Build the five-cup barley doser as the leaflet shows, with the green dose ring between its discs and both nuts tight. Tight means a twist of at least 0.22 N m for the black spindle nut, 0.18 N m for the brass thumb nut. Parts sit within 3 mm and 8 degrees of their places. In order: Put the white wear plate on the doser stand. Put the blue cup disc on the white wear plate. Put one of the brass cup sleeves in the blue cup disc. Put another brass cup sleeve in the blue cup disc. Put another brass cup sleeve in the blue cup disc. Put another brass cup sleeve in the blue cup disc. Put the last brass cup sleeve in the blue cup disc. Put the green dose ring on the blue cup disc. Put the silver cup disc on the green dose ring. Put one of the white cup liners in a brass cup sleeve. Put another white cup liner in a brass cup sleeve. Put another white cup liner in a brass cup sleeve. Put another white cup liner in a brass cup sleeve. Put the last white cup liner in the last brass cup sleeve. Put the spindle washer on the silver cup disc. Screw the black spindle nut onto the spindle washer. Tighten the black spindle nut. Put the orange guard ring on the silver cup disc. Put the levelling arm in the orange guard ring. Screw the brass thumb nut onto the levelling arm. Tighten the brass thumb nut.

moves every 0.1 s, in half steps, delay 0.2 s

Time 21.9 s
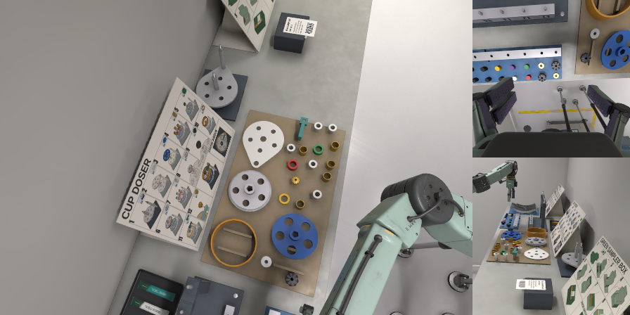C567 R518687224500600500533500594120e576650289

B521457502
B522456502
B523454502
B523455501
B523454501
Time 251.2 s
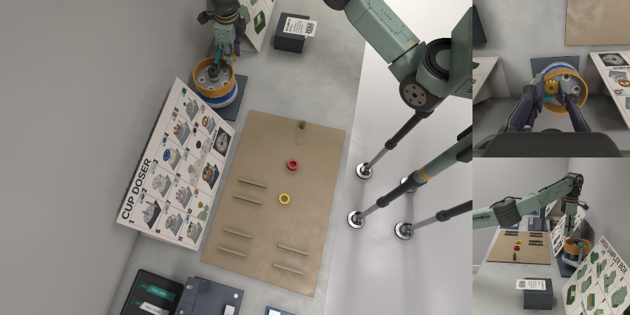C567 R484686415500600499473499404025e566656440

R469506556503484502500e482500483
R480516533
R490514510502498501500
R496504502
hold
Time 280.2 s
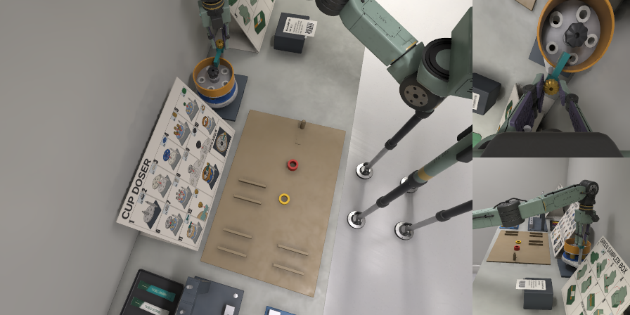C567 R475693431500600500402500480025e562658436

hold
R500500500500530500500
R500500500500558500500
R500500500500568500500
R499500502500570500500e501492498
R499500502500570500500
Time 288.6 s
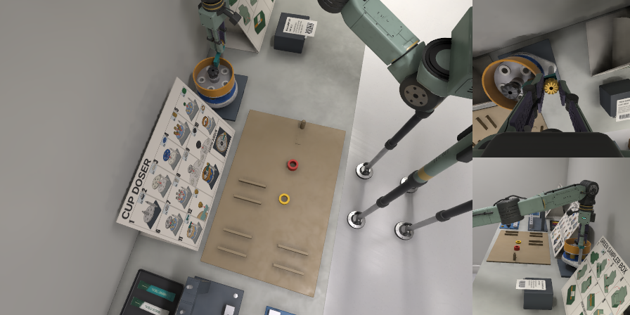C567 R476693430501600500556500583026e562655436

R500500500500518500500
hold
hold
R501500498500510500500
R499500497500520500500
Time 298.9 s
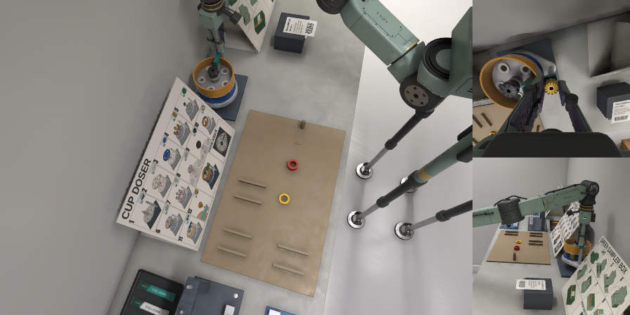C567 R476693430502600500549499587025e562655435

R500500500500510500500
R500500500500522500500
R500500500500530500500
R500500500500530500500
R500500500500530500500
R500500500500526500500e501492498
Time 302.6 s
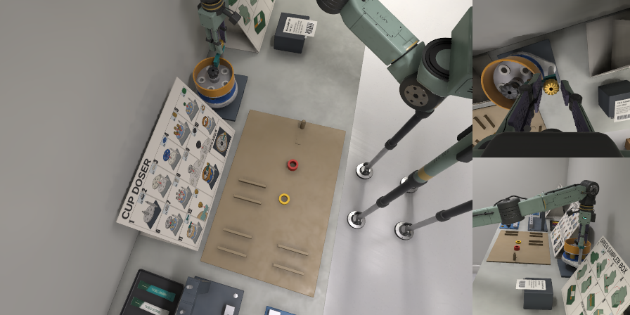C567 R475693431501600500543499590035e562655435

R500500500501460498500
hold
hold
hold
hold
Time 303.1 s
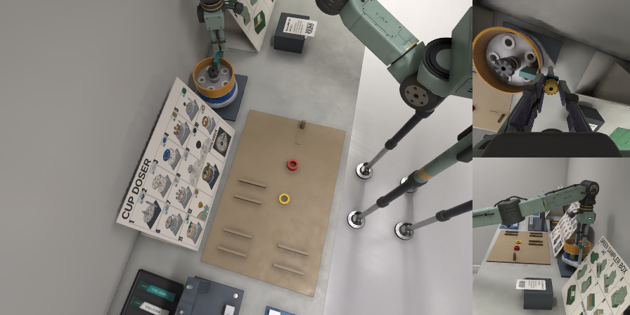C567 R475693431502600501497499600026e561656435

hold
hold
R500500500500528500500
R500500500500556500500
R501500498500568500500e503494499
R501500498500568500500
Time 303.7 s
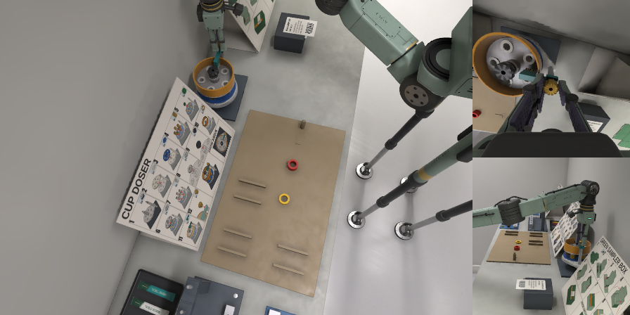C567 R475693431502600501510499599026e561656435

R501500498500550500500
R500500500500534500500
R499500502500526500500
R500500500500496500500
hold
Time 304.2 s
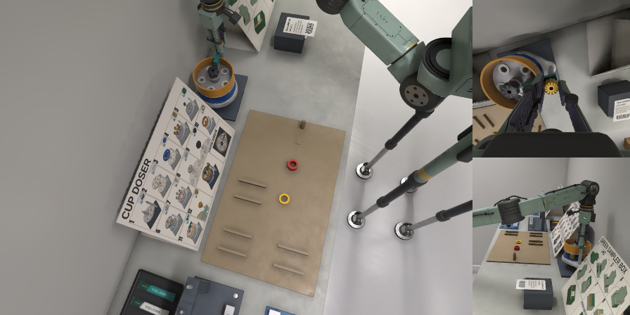C567 R475693430502600500555499583026e561656435

hold
hold
hold
R500500500500510500500
R500500500500522500500
R500500500500528500500
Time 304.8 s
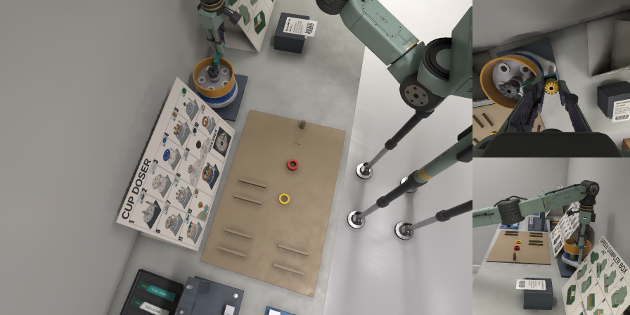C567 R476693430502600500551499586025e561656435

R500500500500530500500
R500500500500530500500
R500500500500528500500e501492498
R500500500500518500500
hold
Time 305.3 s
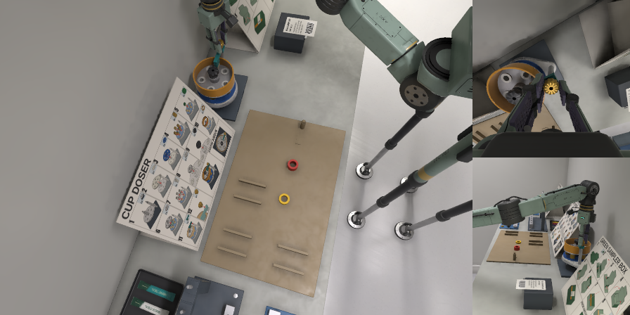C567 R475693431502600499572500569026e562655435

hold
R501500498501508498500
R501500498501518498500
R501500498500524500500
R499500497500524500500
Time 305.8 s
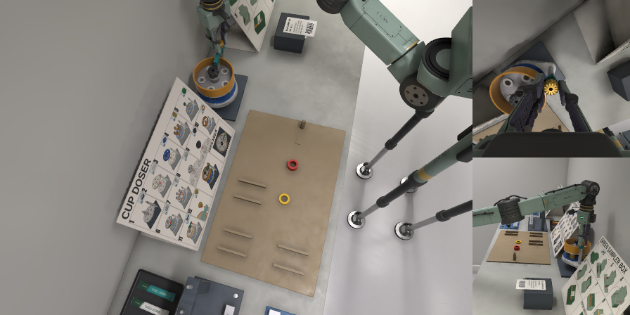C567 R475693431502600499578499563025e562655435

hold
R499500497500506500500
R501500498500502500500
hold
R499500497500502500500
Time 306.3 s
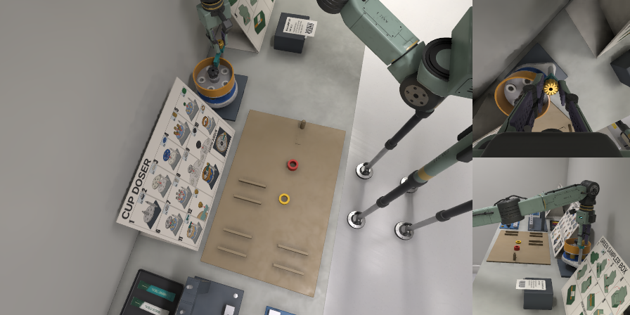C567 R475693431501600499585499553025e562655435

R499500497500510500500
R499500497500518500500
R499500497500522500500
R500500500500522500500
R500500500500516500500
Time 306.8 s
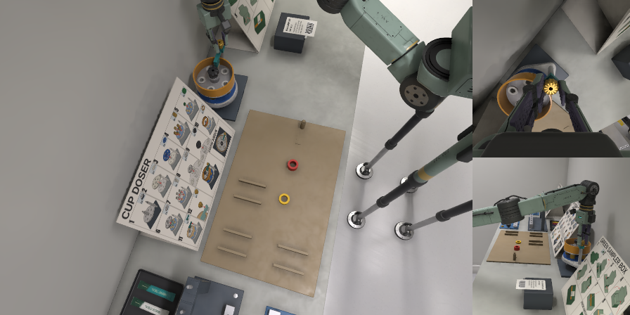C567 R475693430501600499589499546025e562655435

hold
hold
R500500500500532500500e503490499
R500500500500564500500
R500500500500578500500
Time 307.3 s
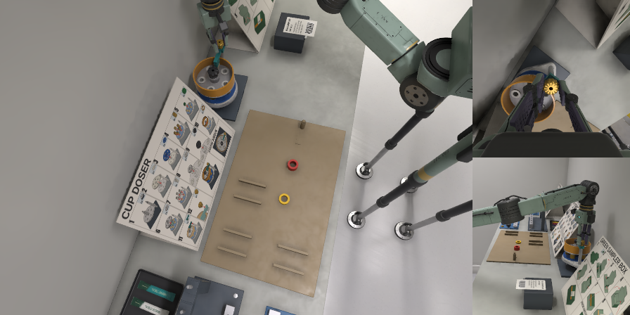C567 R475693430501600499596499529025e562654435

R500500500500488500500e498500499
hold
R499500497500478500490
R501500496500498500490
R501500496500498500490
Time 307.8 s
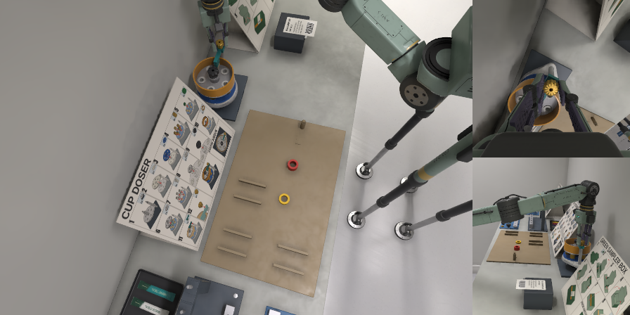C567 R475693431501600499598500521025e562654436

R500500500500500500500
hold
hold
hold
R501500498500500500510
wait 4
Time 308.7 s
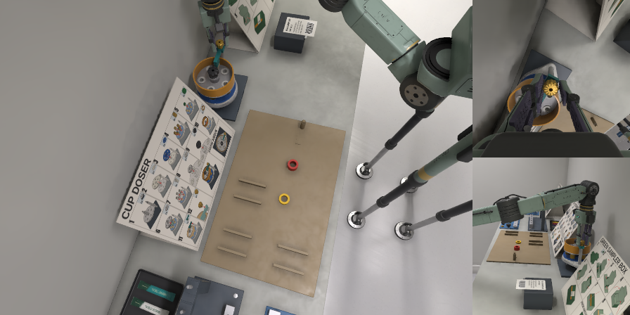C567 R475693431501600499598500521035e562654436

hold
R498484499
R501464496500498500500
R506442494
R514428493
R538430487e525460502
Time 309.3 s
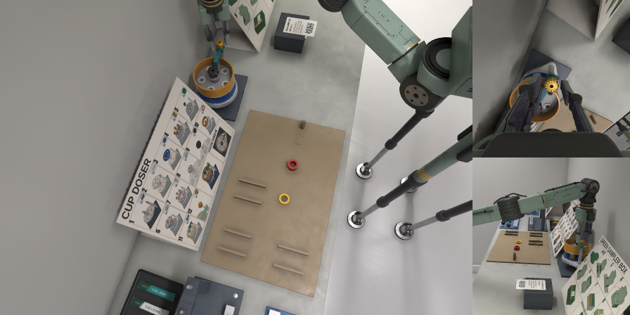C567 R475689430501600499598500522035e562653434

R562446477e551462525
R581464470e568472542
R587480467e573482545
R582490471e568486539
R574492473e555490530
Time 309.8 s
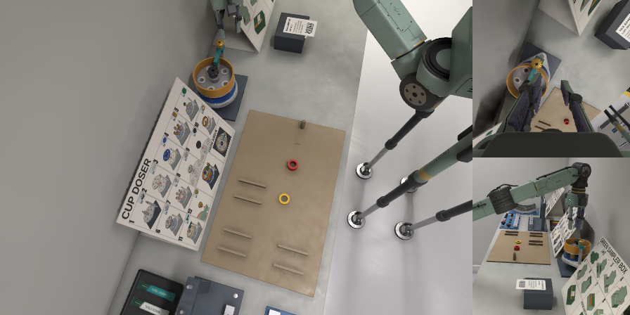C567 R490673424500600500598500522035e576643440

R556494478e541494521
R537498484e527494511
R519500493e513498506
R506500499
hold
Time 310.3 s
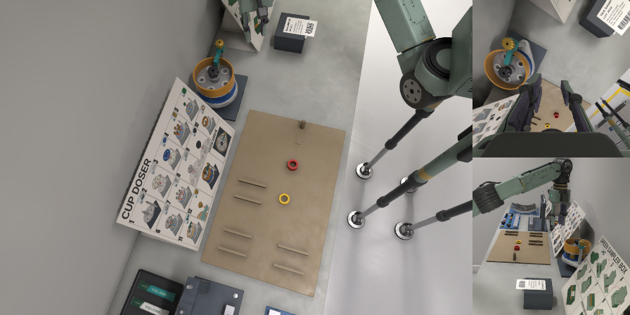C567 R505672419500600500598500522035e586641445

hold
hold
hold
hold
hold
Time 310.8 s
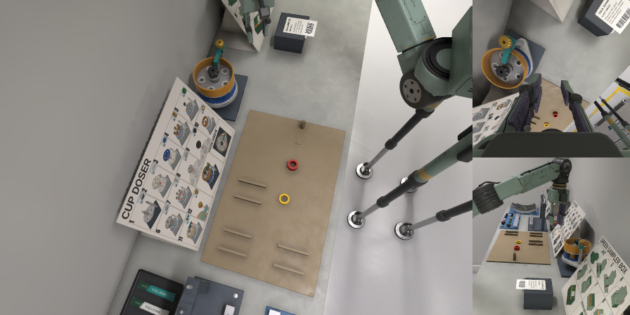C567 R506672419501600499598500522035e586641446

hold
hold
hold
hold
hold
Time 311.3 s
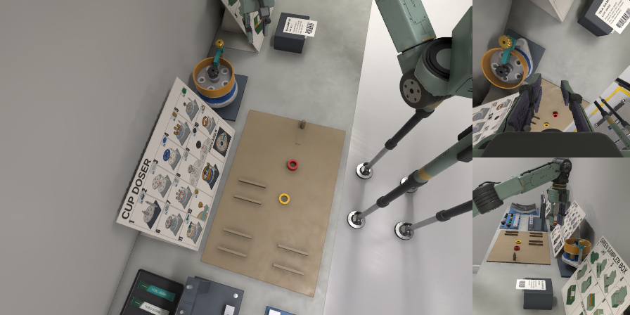C567 R506672419501600499598500522035e586641446

done
